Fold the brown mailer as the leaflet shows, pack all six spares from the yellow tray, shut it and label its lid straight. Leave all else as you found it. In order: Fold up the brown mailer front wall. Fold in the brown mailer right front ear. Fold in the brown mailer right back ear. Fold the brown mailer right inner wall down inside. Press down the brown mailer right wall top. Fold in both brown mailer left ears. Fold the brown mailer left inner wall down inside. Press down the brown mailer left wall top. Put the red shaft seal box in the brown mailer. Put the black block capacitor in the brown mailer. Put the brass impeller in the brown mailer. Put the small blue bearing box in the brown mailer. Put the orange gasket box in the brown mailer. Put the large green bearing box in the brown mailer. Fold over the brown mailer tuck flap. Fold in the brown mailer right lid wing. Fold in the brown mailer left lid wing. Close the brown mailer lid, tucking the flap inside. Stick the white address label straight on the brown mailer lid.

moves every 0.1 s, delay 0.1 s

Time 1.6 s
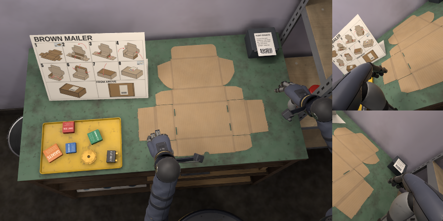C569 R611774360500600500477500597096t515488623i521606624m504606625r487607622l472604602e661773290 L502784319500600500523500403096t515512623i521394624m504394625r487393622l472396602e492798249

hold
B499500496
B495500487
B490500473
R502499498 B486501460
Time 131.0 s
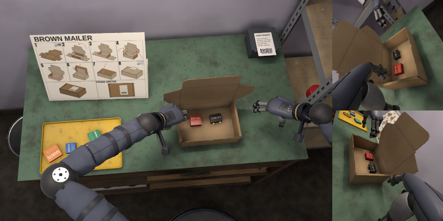C569 R599787352493600505418491557096t515488623i524605624m507606625r490540566l479539560e671761277 L506789347495598517414505449071t515497625i524410625m506410625r490460566l478461559e431713279

L424502486498470498500
L423501485498468497500e477510443
L423500485498467497500e483510446
L423501485498467497500e488511449
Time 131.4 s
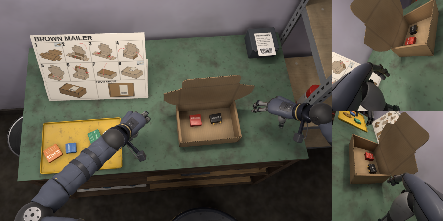C569 R599787352493600505418491557096t515488623i524605624m507606625r490540566l479539560e671761277 L473790341494599512444506417071t515497625i524410625m506410625r490460566l478461559e418717254

L422502485498467497500e493511454
L421502485498467497500e496510461
L422501485498467497500
L422501485498467497500
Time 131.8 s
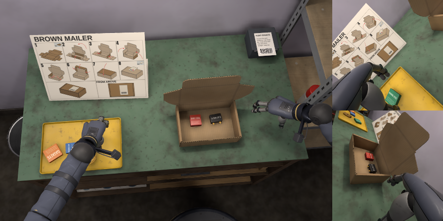C569 R599787352493600505418491557096t515488623i524605624m507606625r490540566l479539560e671760277 L435790333496600506498505400071t515497625i524410625m506410625r490460566l478461559e414723230

L424505485498468498500
L428510486498469498500
L438521489498473498500
L449529491498478498500
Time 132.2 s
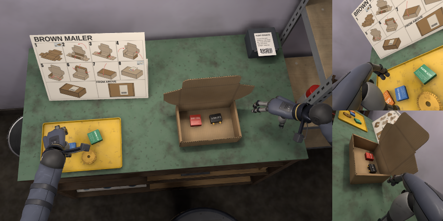C569 R599787352493600505418491557096t515488623i524605624m507606625r490540566l479539560e671760277 L406793327498600502539502408071t515497625i524410625m506410625r490460566l478461559e414724226

L471521495499487499500
L491507499
L500500501
hold
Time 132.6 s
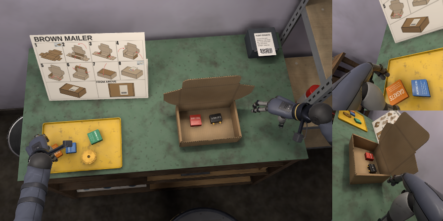C569 R599787352493600505418491557096t515488623i524605624m507606625r490540566l479539560e671760277 L392801325501600500558500418071t515497625i524410625m506410625r490460566l478461559e414724229

L504500501500500501500
L522501499500498501500
L542501496500497500500
L552499494500496500500
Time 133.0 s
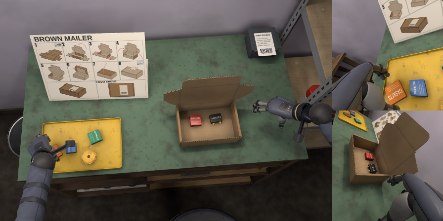C569 R599787352493600505418491557096t515488623i524605624m507606625r490540566l479539560e671760277 L399801324500600500559500419071t515497625i524410625m506410625r490460566l478461559e414724228

L553499495499496501500
L552501495499496500500
L548501496500497500500
L530501497500498500500
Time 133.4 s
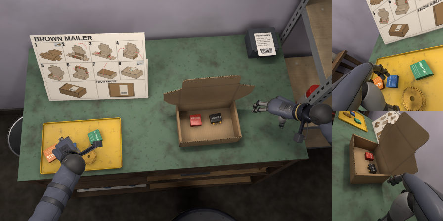C569 R599787352493600505418491557096t515488623i524605624m507606625r490540566l479539560e671760277 L421801322499600500564501423071t515497625i524410625m506410625r490460566l478461559e414724231

hold
hold
hold
hold
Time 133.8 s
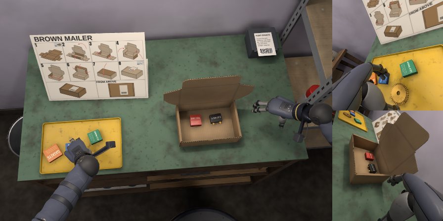C569 R599787352493600505418491557096t515488623i524605624m507606625r490540566l479539560e671760277 L426801321499600500565501424071t515497625i524410625m506410625r490460566l478461559e414724232

hold
L502514499500500499500
L502527499
L501528500
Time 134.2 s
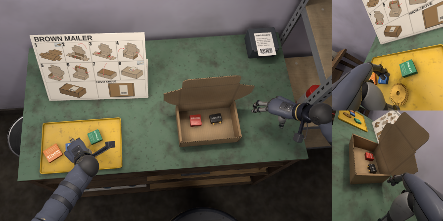C569 R599787352493600505418491557096t515488623i524605624m507606625r490540566l479539560e671760277 L427805321500600500565500424071t515497625i524410625m506410625r490460566l478461559e414724234

L501521500
L501512499
hold
hold
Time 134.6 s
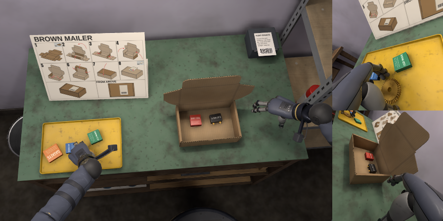C569 R599787352493600505418491557096t515488623i524605624m507606625r490540566l479539560e671760277 L427813321500600500565500424071t515497625i524410625m506410625r490460566l478461559e415725237

Lt500496500i500505500m500504500
Li500506500m500505500
Lt500496500i500506500m500505500
L500500500t500496500i500506500m500505500
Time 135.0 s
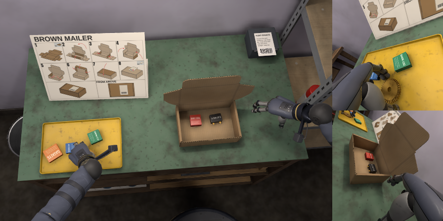C569 R599787352493600505418491557096t515488623i524605624m507606625r490540566l479539560e671760277 L427813321500600500565500424065t515493625i524415625m506413625r490460566l478461559e415725237

Lt500496500i500505500m500505500
Lt500496500i500500501m500505500
Lt500496500i500498500m500505500
Lt500501500m500505500
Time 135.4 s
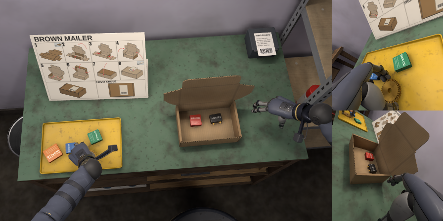C569 R599787352493600505418491557096t515488623i524605624m507606625r490540566l479539560e671760277 L427813321500600500565500424057t515490625i524419626m506418625r490460566l478461559e415725237

Lt500498500i500502500m500501500
Lt501492500i500506500m500503500r500499499l501500499
Lt501485499i500508500m500505499r500500497l501500497
Lt501485498m500506498
L500497500t501485498i499507499m500508498r500500497l501500497
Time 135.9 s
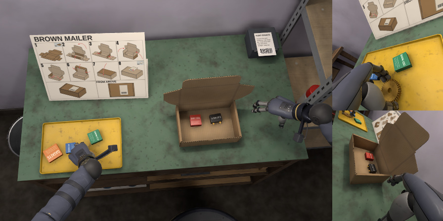C569 R599787352493600505418491557096t515488623i524605624m507606625r490540566l479539560e671760277 L427813321500600500565500424054t515488625i524420626m506419625r491460564l479461558e415725237

L500480500i499508499m500509499r500500497l500500498
L500464501l500500498
L500471500m500508499r499500497l500500498
hold
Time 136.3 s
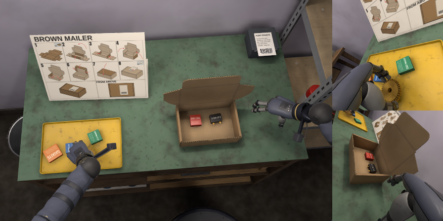C569 R599787352493600505418491557096t515488623i524605624m507606625r490540566l479539560e671760277 L427805321500600500565500424053t515488624i524420625m506420625r491460561l479461555e414724233

Lt500485498r500499497l500499498
hold
L500499500
Lr499499499l500499498
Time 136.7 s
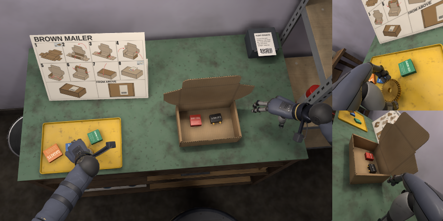C569 R599787352493600505418491557096t515488623i524605624m507606625r490540566l479539560e671760277 L427803321500600500565500424053t515488624i524420625m506420625r490459557l479460553e414724232

L510488502500507500500
L526469507500518500500
L539463511500527500500r500498499
L546474513500532500500
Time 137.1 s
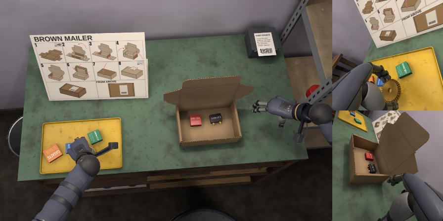C569 R599787352493600505418491557096t515488623i524605624m507606625r490540566l479539560e671760277 L434794323500600500550500413053t515488624i524420625m506420625r490459557l478459551e414724230

L548488513500534499500
L548496514500535499500
Re500499500 L549499514500535499500e502494526
L550500513500535499500
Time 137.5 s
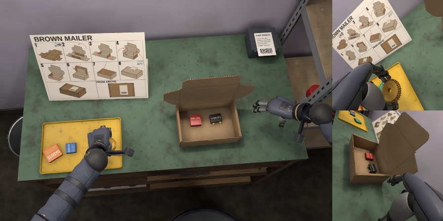C569 R599787352493600505418491557096t515488623i524605624m507606625r490540566l479539560e671760277 L452789328500600500508500400053t515488624i524420625m506420625r490457556l478459551e415723235

L549499513500535500500
L549500513500535500500
L549500514500534499500
L549500514500534499500e514494543
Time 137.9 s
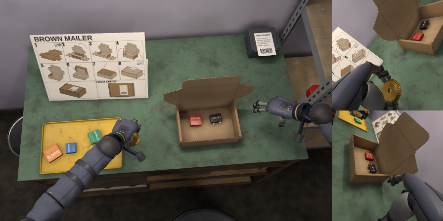C569 R599787352493600505418491557096t515488623i524605624m507606625r490540566l479539560e671760277 L474789334499600499456499410053t515488624i524420625m506420625r490457556l478459551e417720250

L550500513500535499500e518495545
L551499513501535499500e522500546
L556500511501533500500e528505549
L563500508500530500500e533506549
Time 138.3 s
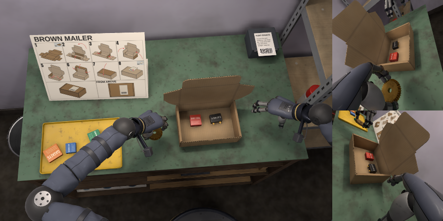C569 R599787352493600505418491557096t515488623i524605624m507606625r490540566l479539560e671760277 L498789340500600500414500449053t515488624i524420625m506420625r490457556l478459551e428720275

L567502506500528499500e540508550
L567503506500526499500
L558509505501519499500
L541523502501509500500
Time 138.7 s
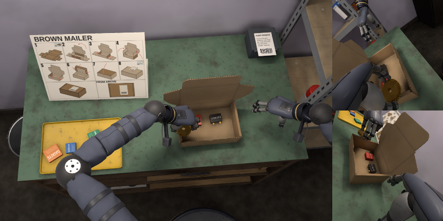C569 R599787352493600505418491557096t515488623i524605624m507606625r490540566l479539560e671760277 L524790343500600499401500483053t515488624i524420625m506420625r490457556l478459551e442722291

L522534501e522518515
L507544500e512522506
L500542500e506523501
L499530500e504517500
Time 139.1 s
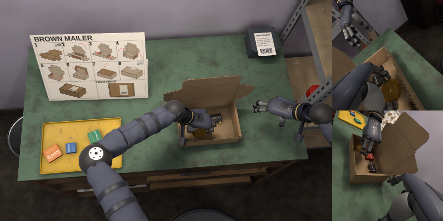C569 R599787352493600505418491557096t515488623i524605624m507606625r490540566l479539560e671760277 L536807344500600499400500491053t515488624i524420625m506420625r490457556l478459551e453734299

L500515500t500492500i500504500m500504499e502507500
L500505499500500500500t500499500i500500501m500501500
Lt500501500i500498500m500498500
Lt500502500i500497500m500497500
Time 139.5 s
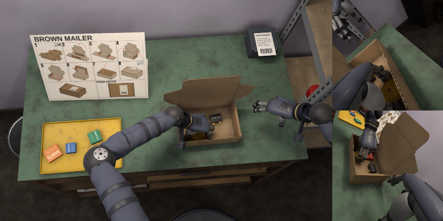C569 R599787352493600505418491557096t515488623i524605624m507606625r490540566l479539560e671760277 L536813344500600500400500491055t515490624i524420626m506419626r490457556l478459551e454736299

Lt500503500i500496499m500496500
Lt500505500i500494500m500494500r500501502l500501501
Lt500503500r500500504l501502505
Lm500498500r500501504l500501504
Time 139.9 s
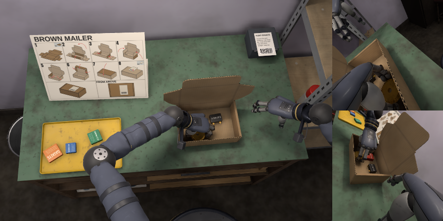C569 R599787352493600505418491557096t515488623i524605624m507606625r490540566l479539560e671760277 L536813344500600500400500491065t515494624i524414626m506414625r490458557l478459551e454736299

Lr500502506l500501503
Lr500502505l500500502
Lr500501504
Ll501500502
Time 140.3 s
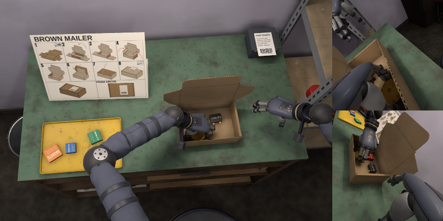C569 R599787352493600505418491557096t515488623i524605624m507606625r490540566l479539560e671760277 L536813344500600500400500491067t515494624i524413626m506413625r490460564l478461556e454735299

Lr500500502
L500491500l500500502
L500475500l500500502
L500463500
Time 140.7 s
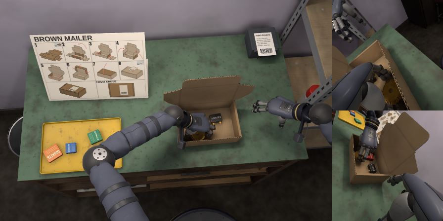C569 R599787352493600505418491557096t515488623i524605624m507606625r490540566l479539560e671760277 L536810344500600500400500491067t515494624i524413626m506413625r490460566l478461558e453735299

L499459500e493476498
L493462499t500495500i500503500m500505500
L482468498
L464478500500495500500t500495500i500503500m500505500
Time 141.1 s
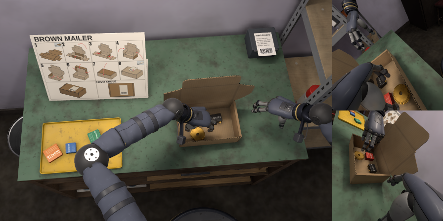C569 R600787352493600505418491557096t515488623i524605624m507606625r490540566l479539560e671761277 L532792343500600500400500491060t515491624i524415626m506416626r490460566l478461559e448724296

L445490504500485500500t500495500i500504500m500504500e464491470
L434498505499477500500i500504500e462492463
L431500505499475500500i500504500e464495460
L429501502500474500500t500496500i500501500m500503500r500500499e467495456
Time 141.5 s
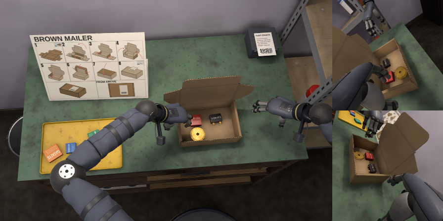C569 R599787352493600505418491557096t515488623i524605624m507606625r490540566l479539560e671760277 L506789345500600500407500463052t515486624i524419626m506420626r490460566l478461559e432721281

L427501496500473500500t501500500i500501500m500500499r500500499e468496451
L426501490500472500500t500501500m500499500r500501500e471498447
L424501487500471501500r500500501e476498446
L424502486500471501500e481502448
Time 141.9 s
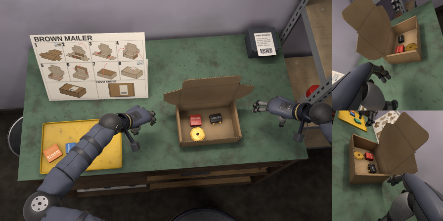C569 R599787352493600505418491557096t515488623i524605624m507606625r490540566l479539560e671760277 L473790342501600500431500428051t515486624i524420626m506420625r490460566l478461559e420720259

L425502487499471501500e486503451
L425502487499471501500e491503456
L424502487500471500500e494504461
L425504487500471500500
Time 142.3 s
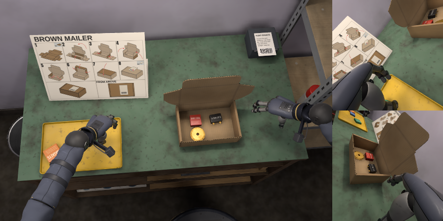C569 R599787352493600505418491557096t515488623i524605624m507606625r490540566l479539560e671760277 L440791336501600500468500405051t515486624i524420626m506420626r490460567l479461559e415722239

L429507487500473501500
L436516489500476501500
L444527491500480501500
L461526493499487501500
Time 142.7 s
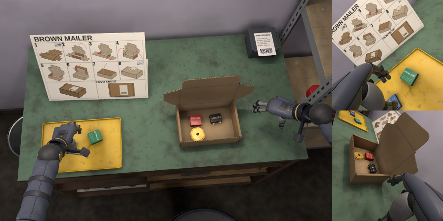C569 R599787352493600505418491557096t515488623i524605624m507606625r490540566l479539560e671760277 L415796332501600500501500400051t515486624i524420626m506420626r490460567l479461559e414723232

L483513497r500500499
L497503500500499501500
hold
hold
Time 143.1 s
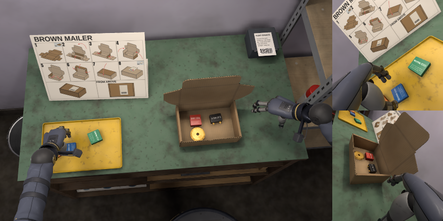C569 R599787352493600505418491557096t515488623i524605624m507606625r490540566l479539560e671760277 L407801331500600500510500400051t515486624i524420626m506420626r490460566l479461559e414724232

L502514499500499500500
L503528498501497500500
L502529498
L501521499
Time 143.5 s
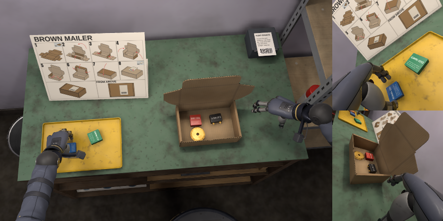C569 R599787352493600505418491557096t515488623i524605624m507606625r490540566l479539560e671760277 L408810330500600500512500401051t515486624i524420626m506420626r490460566l479461559e415725235

L501511500
hold
hold
Lt500496500i500505500m500504500
Lt500495500m500505500
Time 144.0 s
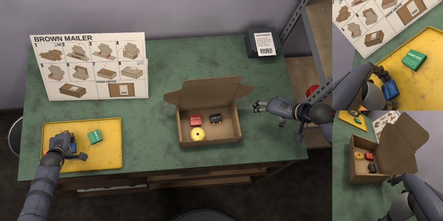C569 R599787352493600505418491557096t515488623i524605624m507606625r490540566l479539560e671760277 L408813330500600501512501401051t515486624i524420626m506420625r490460566l479461559e415725236

Lt500495500i500506500m500505500
Lt500496500i500506500m500505500
Lt500496500i500507500m500505500
Lt500496500i500507500m500505500
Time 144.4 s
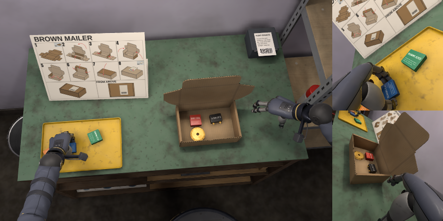C569 R599787352493600505418491557096t515488623i524605624m507606625r490540566l479539560e671760277 L409812330500600501512501401039t515481624i524427626m506427625r490460566l479461559e415725236

Lt500501500i500502500m500502500
Lt500494499i499504499m500502499
Lt501488498i499506498m500504498r500500497l500500498
Lt501483497i499508498m500506498l501500497
L499497500r500500497
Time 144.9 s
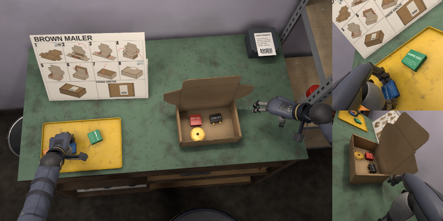C569 R599787352493600505418491557096t515488623i524605624m507606625r490540566l479539560e671760277 L409813330500600501512501401036t515481624i524430626m506429625r490460564l478461558e415725236

L500480500i499509498m500507498r500500497l501499498
L500464501r500500497l501500498
L500472500t502485497r500500497l500500498
hold
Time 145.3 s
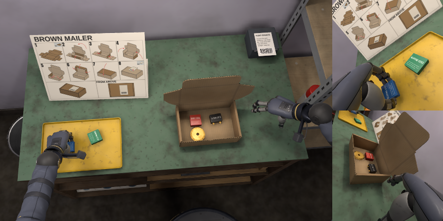C569 R599787352493600505418491557096t515488623i524605624m507606625r490540566l479539560e671760277 L408803330500600501512501401035t515480624i524430626m507429625r490460561l479460555e414724232

L501499500r500499497l500500498
hold
L503496501500501500500
L517479502500508500500r499499498l500499499
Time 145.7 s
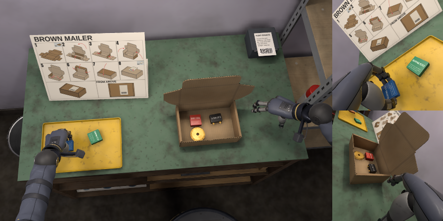C569 R599787352493600505418491557096t515488623i524605624m507606625r490540566l479539560e671760277 L408802330500600500512500401035t515480624i524430626m507429625r490459558l479460553e414724232

L535464504500517500500
L553469506500524500500
L565482508499527500500r500498499l500499499
Re500500500 L572493510499529500500e501495523
